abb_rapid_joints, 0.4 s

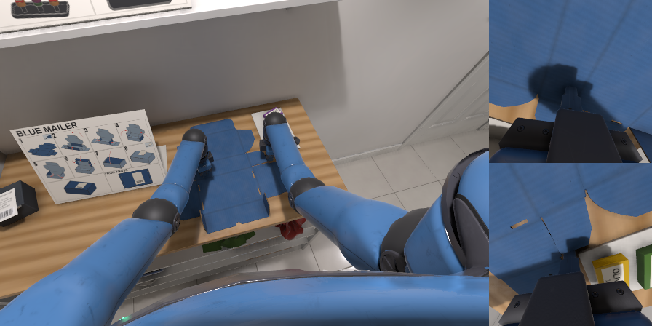R joints 4 28 54 -1 -82 -84, 591 -256 13, 1 -1 -100, 98 -18 1, 0. L joints -21 36 41 0 -77 -56, 587 22 15, 1 1 -100, -97 -23 -1, 0. Torso joints 830. Base. Camera 91 -18 861, 51 -13 -85, -25 -97 0
T_ROB_R: MoveAbsJ [4.2,28.3,54.2,-0.5,-82.2,-83.7], vmax, fine, tool0;
T_ROB_R: g_MoveTo 0.0;
T_ROB_L: MoveAbsJ [-21.0,36.0,41.3,-0.4,-77.1,-55.5], vmax, fine, tool0;
T_ROB_L: g_MoveTo 0.0;
Set_torso [830.4];
Set_base [0.0,0.0,0.0];

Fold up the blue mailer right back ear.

T_ROB_R: MoveAbsJ [-0.5,27.6,58.7,-9.2,-85.9,-78.4], vmax, fine, tool0;
T_ROB_R: g_MoveTo 1.0;
T_ROB_L: MoveAbsJ [-20.9,37.5,36.3,-0.1,-73.9,-55.6], vmax, fine, tool0;
Set_torso [829.3];
Set_base [0.1,0.1,0.0];
